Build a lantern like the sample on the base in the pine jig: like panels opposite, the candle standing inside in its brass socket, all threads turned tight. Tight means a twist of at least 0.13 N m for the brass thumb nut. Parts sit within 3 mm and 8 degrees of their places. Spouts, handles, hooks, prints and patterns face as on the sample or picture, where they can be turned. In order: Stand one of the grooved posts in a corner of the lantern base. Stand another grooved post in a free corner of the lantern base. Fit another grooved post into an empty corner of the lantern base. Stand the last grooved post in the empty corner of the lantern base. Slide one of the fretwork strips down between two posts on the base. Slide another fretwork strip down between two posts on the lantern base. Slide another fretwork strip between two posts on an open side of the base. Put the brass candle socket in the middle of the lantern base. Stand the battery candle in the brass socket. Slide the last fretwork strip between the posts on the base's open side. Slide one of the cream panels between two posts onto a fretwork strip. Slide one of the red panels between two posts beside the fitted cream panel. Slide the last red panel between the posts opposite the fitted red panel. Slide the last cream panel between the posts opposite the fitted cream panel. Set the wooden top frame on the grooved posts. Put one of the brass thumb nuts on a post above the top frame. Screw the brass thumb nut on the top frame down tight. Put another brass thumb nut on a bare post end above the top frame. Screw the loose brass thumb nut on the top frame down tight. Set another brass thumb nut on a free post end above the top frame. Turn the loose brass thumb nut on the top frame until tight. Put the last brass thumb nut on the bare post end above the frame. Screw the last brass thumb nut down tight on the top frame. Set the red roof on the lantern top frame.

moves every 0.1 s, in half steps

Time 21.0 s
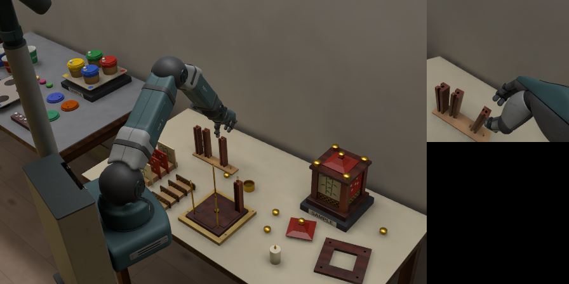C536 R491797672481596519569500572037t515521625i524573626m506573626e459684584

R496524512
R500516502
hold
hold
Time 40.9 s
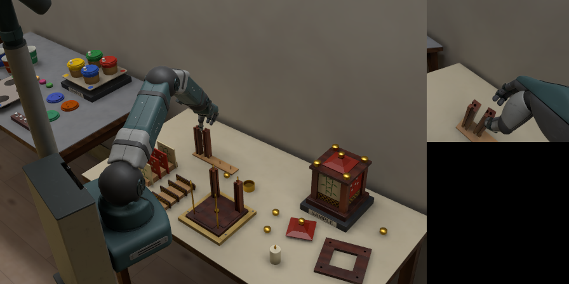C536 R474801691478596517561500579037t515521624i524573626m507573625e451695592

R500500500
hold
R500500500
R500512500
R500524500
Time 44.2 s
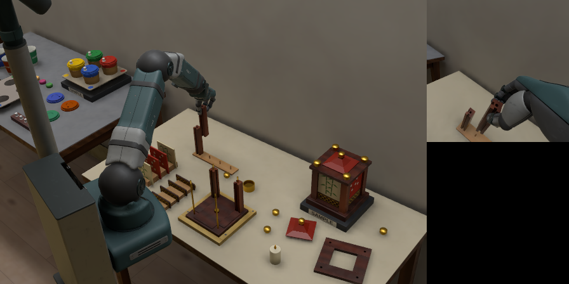C536 R473777684478596518561499579019t515530624i524563625m507565625e449678584

R485422439
R482434431
R480446428
R484462441
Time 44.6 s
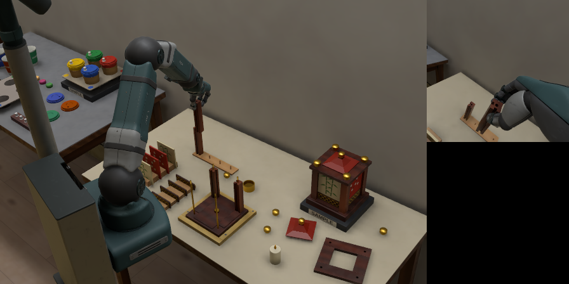C536 R469764670478596518561499579019t515530624i524563625m507565625e446662571

R490478460
R495492481
R499498494500500502500
R500500500
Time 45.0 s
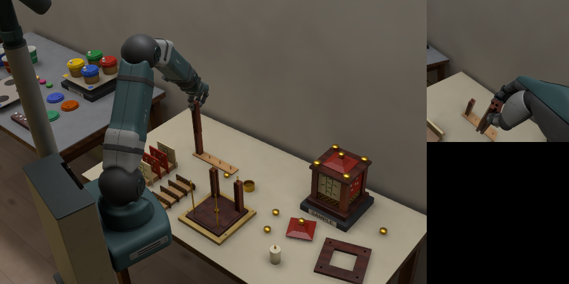C536 R468762667478596518561500579019t515530624i524563625m507565625e444658567

hold
hold
R500500500500500500500 B500500496
B500500488
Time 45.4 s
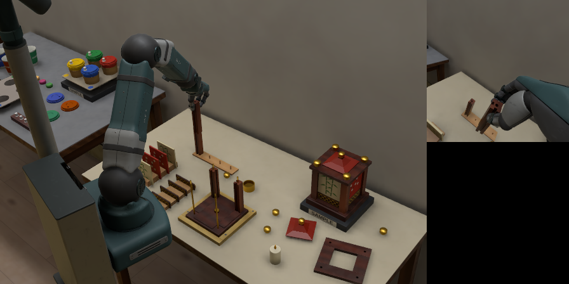C536 R469762666478596518562500578019t515530624i524563625m507565625e444658567

B500500478
R502500498 B500500470
R502500498 B500500462
B500500454
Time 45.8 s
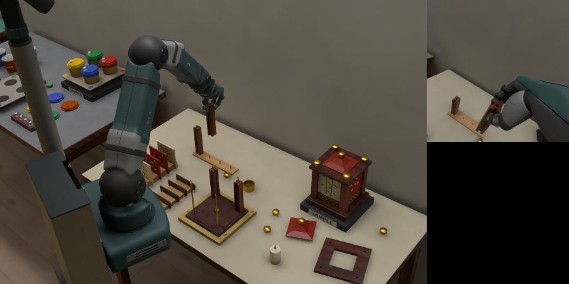C536 R482762662479596519568500573019t515530624i524563625m507565625e449658564

B500500446
R502500498 B500500440
B500500434
B500500429
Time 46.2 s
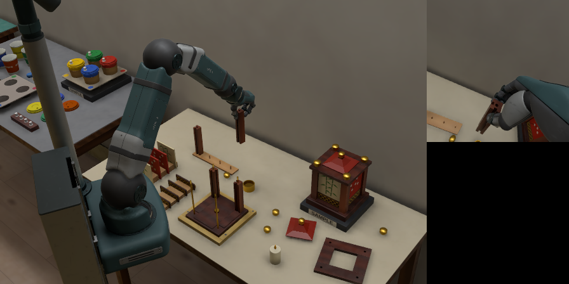C536 R511762645484596523581500558019t515530624i524563625m507565625e459658557

B500500425
B500500421
R502498498 B500500418
B500500416
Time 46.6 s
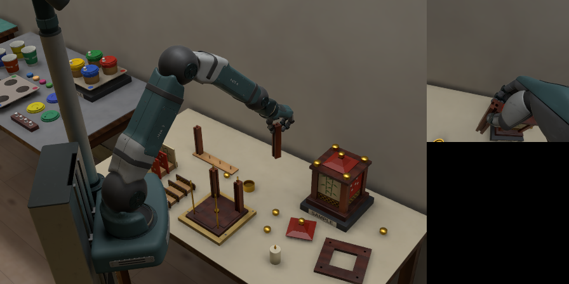C536 R541762619490596526593500538019t515530624i524563625m507565625e469658546

B500500415
B500500415
B500500416
B500500418
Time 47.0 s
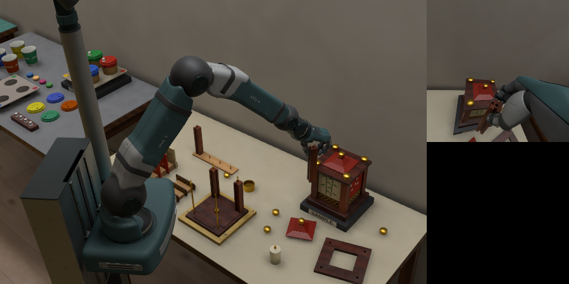C536 R565762584496596528599500514019t515530624i524563625m507565625e478658531

B500500421
B500500425
B500500430
R498500500 B500500435
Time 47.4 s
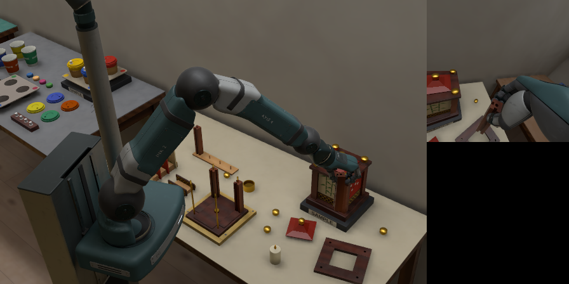C536 R579762550502596528600500492019t515530624i524563625m507565625e482658517

B500500441
B500500448
B500500455
R500500500 B500500464
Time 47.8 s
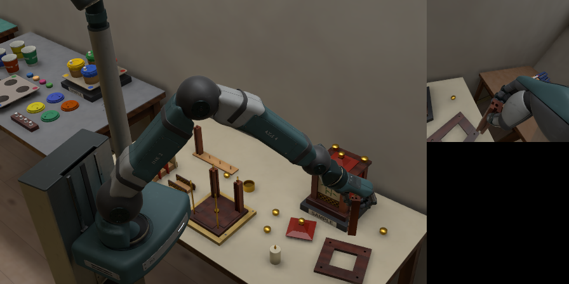C536 R583762528506596527598500479019t515530624i524563625m507565625e482658506

B500500472
R500500502 B500500480
B500500489
R500498502 B498500497
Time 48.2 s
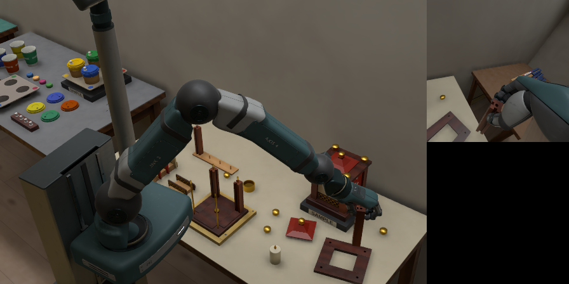C536 R584762517508596527596500473019t515530624i524563625m507565625e482658502

B493500500
B484500501
B474500501
B465500500
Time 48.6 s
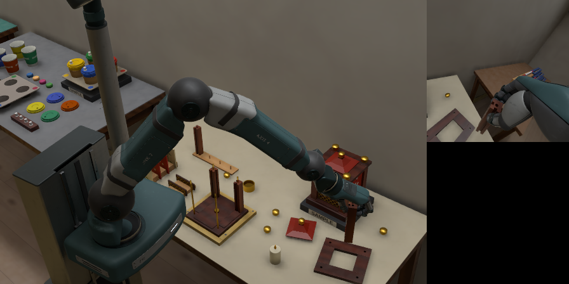C536 R577762522508596527596500473019t515530624i524563625m507565625e477658506

B458500500
B450500500
B444500500
B439500500
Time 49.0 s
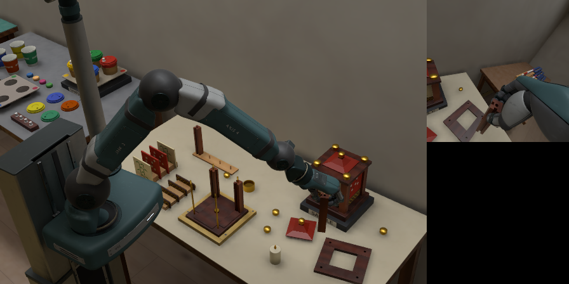C536 R562762532508596527596500473019t515530624i524563625m507565625e460658517

B434500500
B431500500
B429500500
B429500500
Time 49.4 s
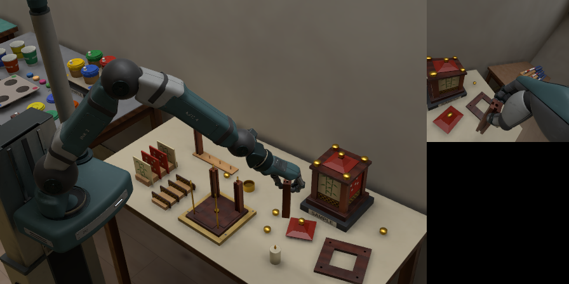C536 R535762551508596527596500473019t515530624i524563625m507565625e436658533

B428500500
B430500500
B433500500
B437500500
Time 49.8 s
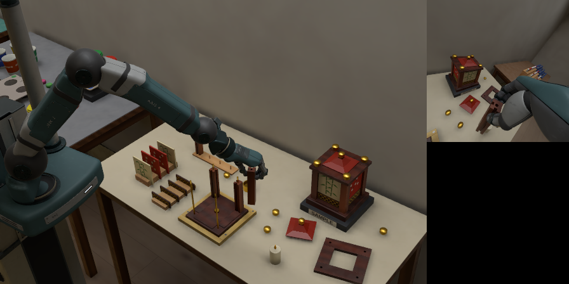C536 R510762567508596527596500473019t515530624i524563625m507565625e412658550

B443500500
B449500500
B456500500
B463500500
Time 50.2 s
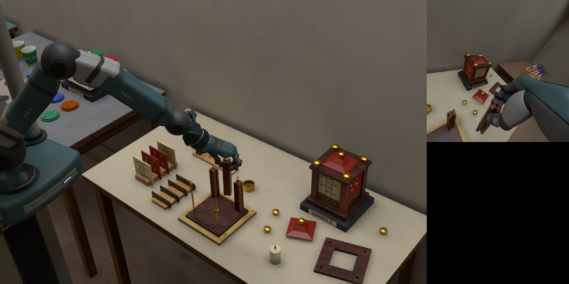C536 R493762579508596527596500473019t515530624i524563625m507565625e393658562

B472500500
B481500500
B490500500
hold
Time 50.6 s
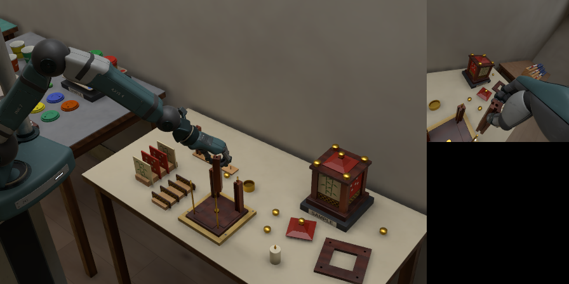C536 R487762582508596527596500473019t515530624i524563625m507565625e386658567

hold
hold
hold
hold
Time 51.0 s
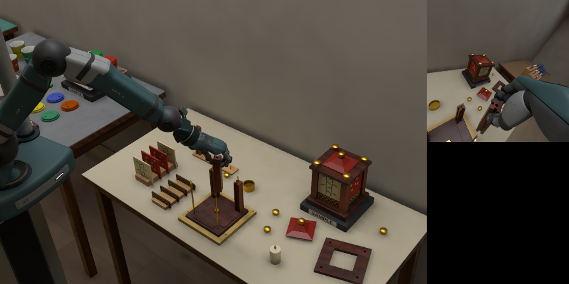C536 R487762582508596527596500473019t515530624i524563625m507565625e386658567

R488500500502502498500
R480502501
R480510501502502498500
R488518500
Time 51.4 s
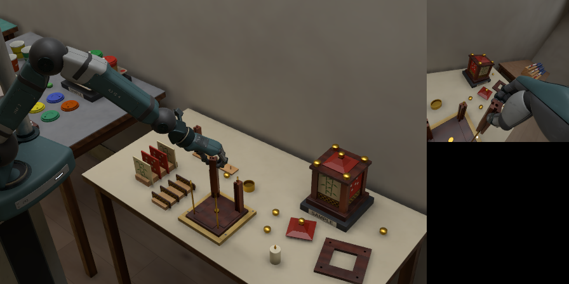C536 R484764583509595528596499471019t515530624i524563625m507565625e384657567

R496518499
R500512500
hold
hold
hold
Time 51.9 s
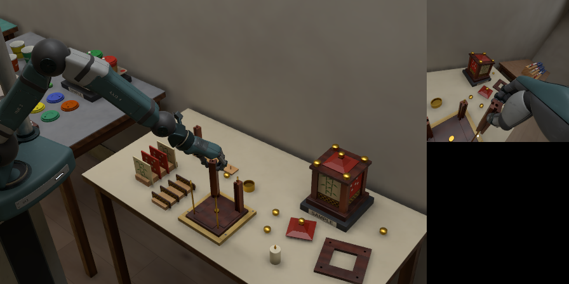C536 R483766583509595529596499471019t515530624i524563625m507565625e385657567

hold
hold
R498502500500500498500
R496506497
R496508497
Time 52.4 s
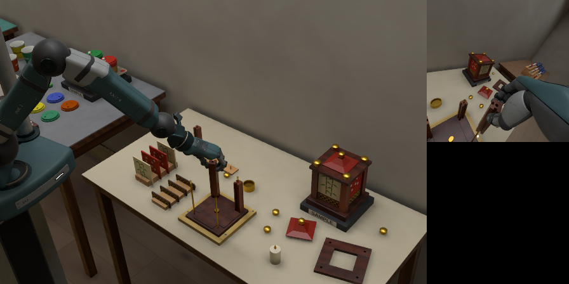C536 R483767583510595529596498471019t515530624i524563625m507565625e385657567

R498508500
R500510500
R500512500
hold
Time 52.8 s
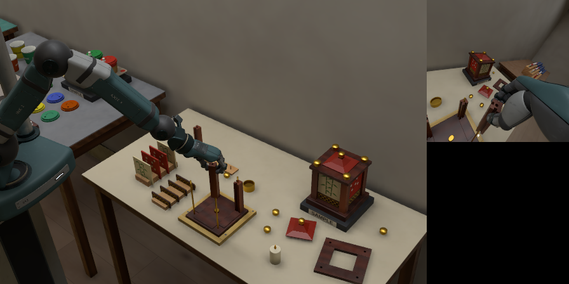C536 R483769582510595529596498471019t515530624i524563625m507565625e386658567

R500502500
hold
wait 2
R495502503
R493506509500498500500
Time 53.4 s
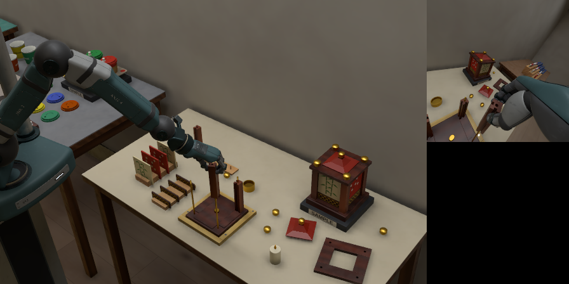C536 R483769583510595529596498472019t515530624i524563625m507565625e387659567

R495510509
R499514504
R502516498
R503516494
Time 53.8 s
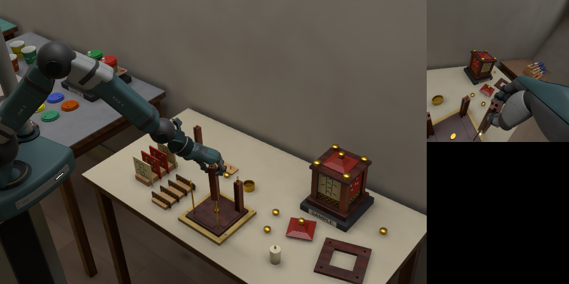C536 R483773584510595529596498472019t515530624i523563625m507565625e388660568

R501512496
hold
hold
hold
R501522496502502500500
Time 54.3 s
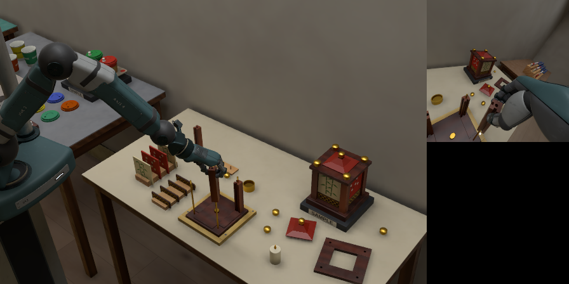C536 R483774583510595528596498472019t515530624i523563625m507565625e389661568

R503548494506506503500
R503568494512516512500
R503572496517526519500
R501562496517526519500
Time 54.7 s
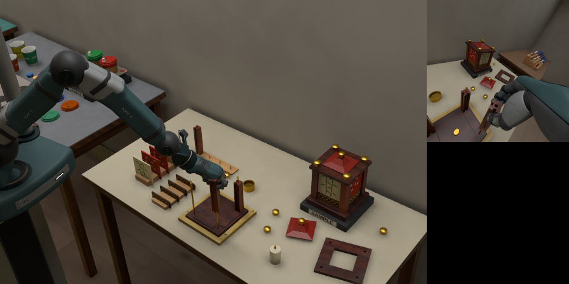C536 R483786583506593535592508462019t515530624i523563625m507565625e396668568

R501552496514522516500
R501558496514524518500
R500568498515528522500
R500560498511524520500
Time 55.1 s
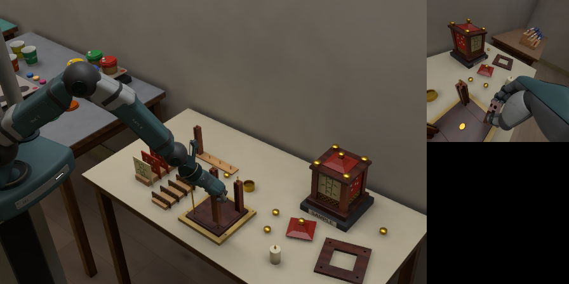C536 R483799582501590544581525447020t515529624i523563625m507565625e402677568

R500542498508516515500
R498524500503508507500
R498516500t501503499
Rt500501500i500499500m500499500
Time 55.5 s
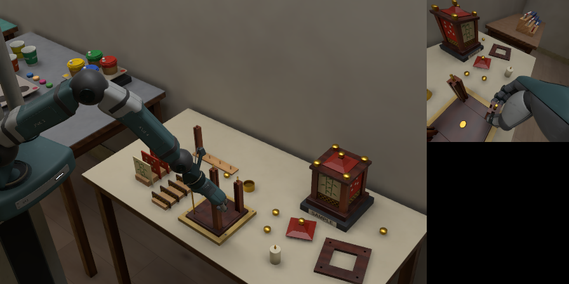C536 R483805582499588547575532442020t515529625i523563625m507565625e405682568

Rt500499500i500501500m500501500
Rt500497500i500504500m500504500
Rt500495500i500506500m500506500
Rt500491500i500511500m500511500
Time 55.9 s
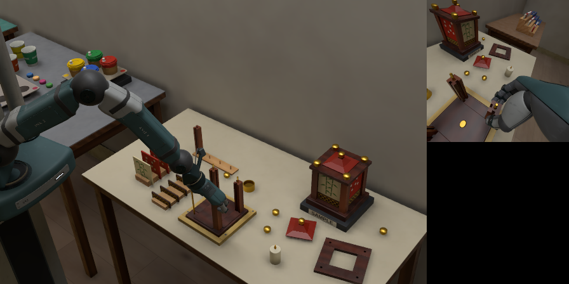C536 R483806582499588547575532442030t515524625i524568625m507570625e406682568

R500500502t500493500m500506500
Rt500496500i500505500
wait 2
R500500500500498500500
R502498500495488495500
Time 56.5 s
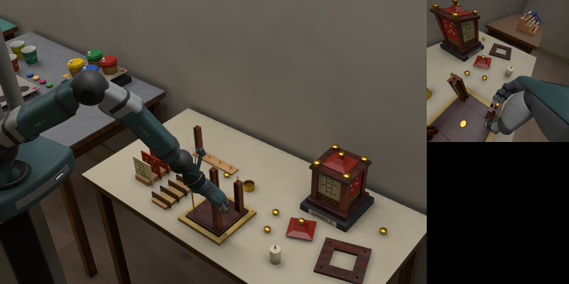C536 R483806582499588547576532443041t515519625i524575625m507575625e406682568

R502498500487474490500
R502498502480460485500
R499496506474450482500
R499496506470446482500
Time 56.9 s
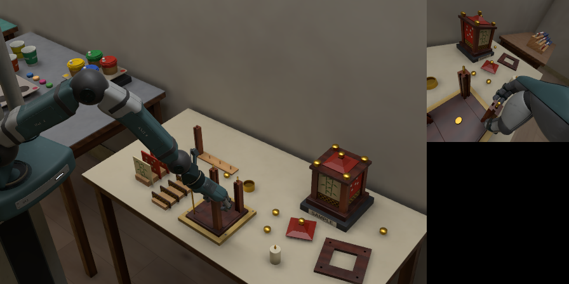C536 R483806582496594534591517462041t515519625i524575625m507575625e405681568

R499498506468446483500
R501498508468448485500
R501498508467448489500
R499500508465448491500
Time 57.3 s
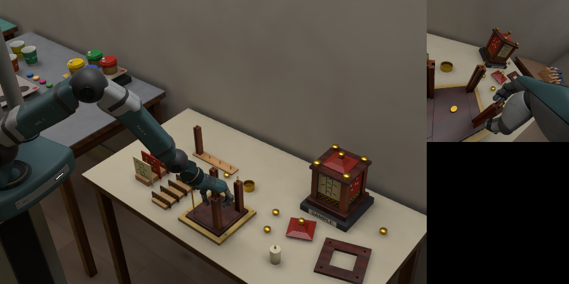C536 R483805583498600509600502498041t515519625i524575625m507575625e405681570

R499500508467450493500
R499500508472460498500
R499500506478468501500
R499500506476464501500
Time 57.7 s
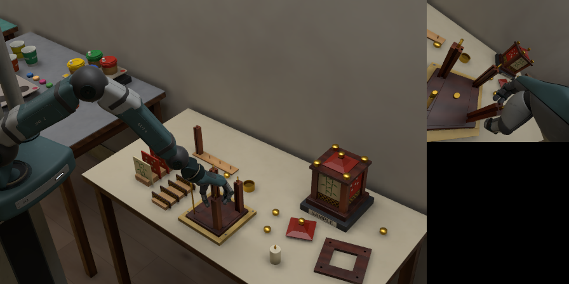C536 R483805583501599488596502528041t515519625i524575625m507575625e405681572

R497500506469456502500
R497502506467450505500
R497502506466448509500
R499502506468446512500
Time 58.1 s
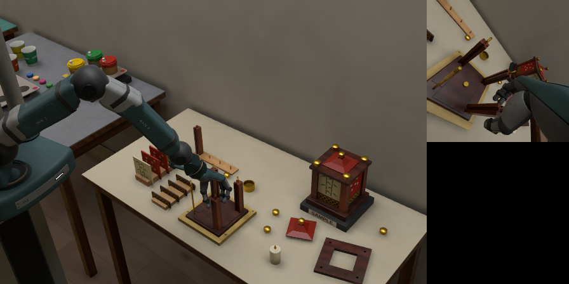C536 R483806584506594467580516558041t515519625i524575625m507575625e405682574

R497502506470450512500
R497502504478460509500
R498500502487474508500t501508500i500494500m499495501
R500500502493488505500t501514500i500488500m499489501
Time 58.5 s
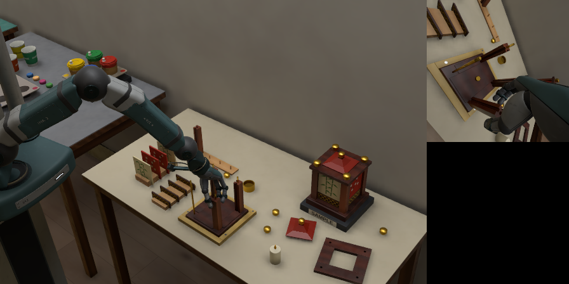C536 R483806584511588453559532574038t515520625i524573626m507574625e405683575

R500500500498496502500i500488500m500488500
R500500500t500506500i500494500m500494500
Rt500501499i500498499m500499499
Rt500504498i500497499m500499499
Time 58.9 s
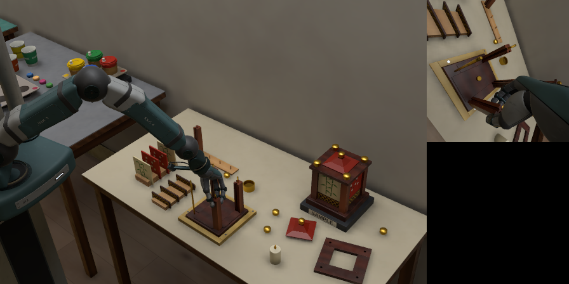C536 R483806584511587453557533575022t515528625i524565626m507565626e406683575

Rt500505498
hold
hold
R500494500502502498500
R500490500503506496500
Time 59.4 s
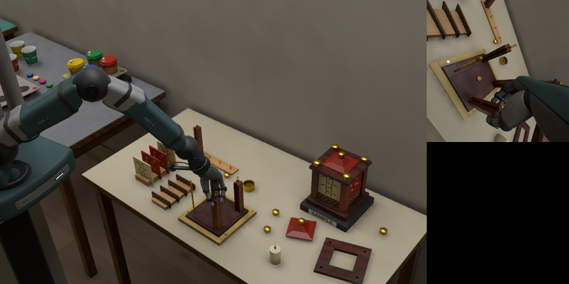C536 R483805584511588453558533575022t515528624i524565626m507565625e405683575

R500490498505510493500
R500494498507514493500
R502498498508514499500
R504500499505514507500
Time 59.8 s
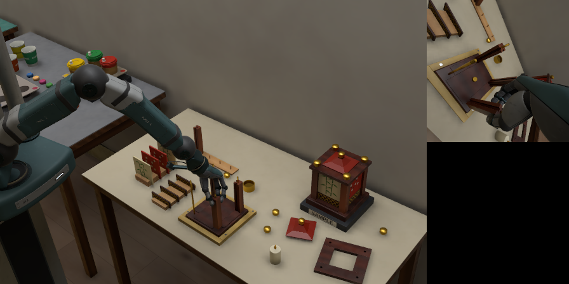C536 R483804584510589457565527571021t515528624i524565626m507565625e405682575

R504500501504512513500t502504499i499497499
R502500500502510514500
hold
R500498500
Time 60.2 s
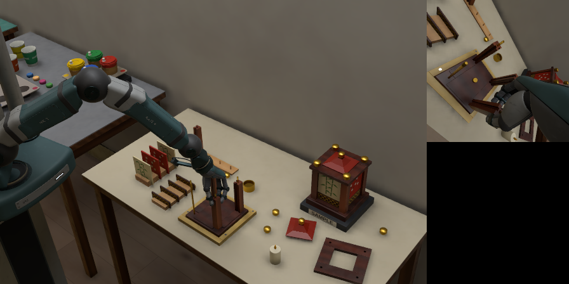C536 R483804584500591458568531567021t516528624i524565626m507564625e406684575

R500498500
hold
hold
R500504498497496508500
R503506496494494511500
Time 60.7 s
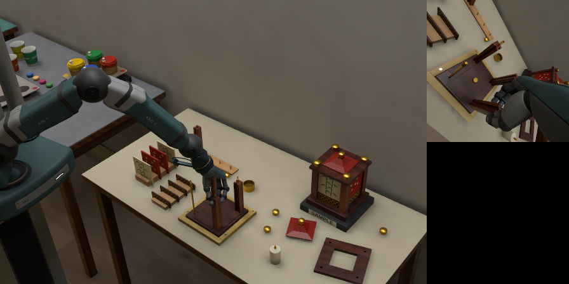C536 R483804584499590457566533567022t516528624i524565626m507564625e406684575

R503508496497498510500
R500506498501504504500
R500504498504508501500t499504499
R500502498502508500500
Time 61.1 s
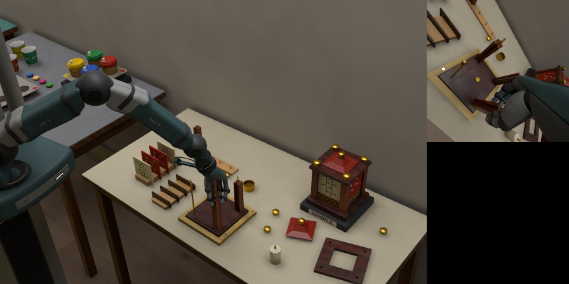C536 R484806584495590457566535566022t517528624i524565626m507564625e407686575

R500504500500500500500
R498508502496492499500
R498506500496492499500
R498506500498496502500
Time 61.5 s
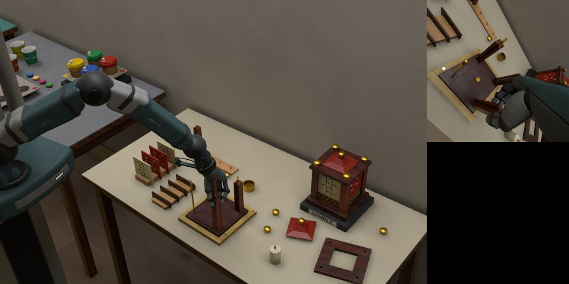C536 R484806584496590456565536568022t516527624i524565625m507564625e407687575

hold
hold
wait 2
Rt500503500i500498500
Rt500501500i500499500
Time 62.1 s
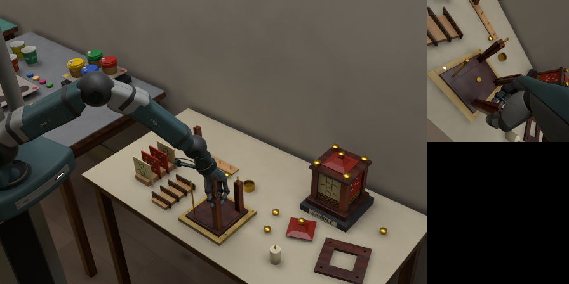C536 R484807584496590456564536568022t516527624i524565626m507564625e408687575

Rt500499500i500501500m500501500
Rt500497500i500503500m500504500
Rt500495500i500506500m500506500
Rt500495500i500506500m500506500
Rt500498500
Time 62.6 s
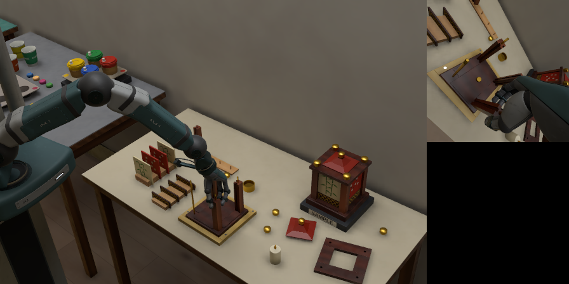C536 R484807584495590456564537568031t515523625i524569626m507569625e408687575

hold
hold
hold
R500474500
R500448500
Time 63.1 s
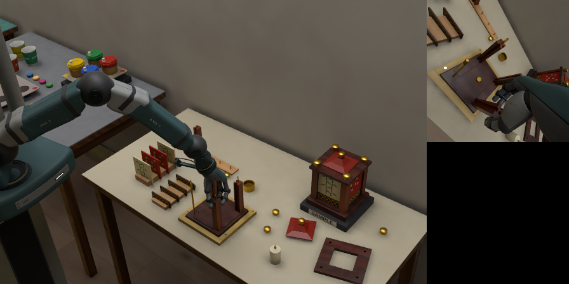C536 R484805584495590456564537568035t515522625i524572626m507572625e407686575

R497424504500500498500
R495416509
R488432529502500498500
R480460552504500499500t500499500i500501500m500501500
